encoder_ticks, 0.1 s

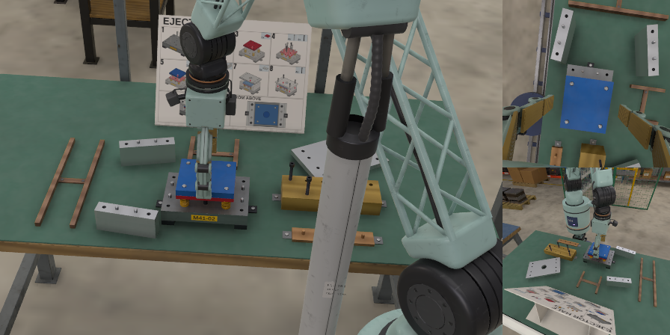R joints -39 35 117 -1 28 -51, 550 419 112, 0 0 -100, 100 0 0, 156. Torso joints 163. Base. Camera -619 326 1069, 78 -1 -63, 3 -100 5
1604,2448,3382,2041,2363,1473,156,163,0,0,2048

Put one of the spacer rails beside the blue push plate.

1604,2436,3378,2042,2380,1484,156,163,0,0,2048
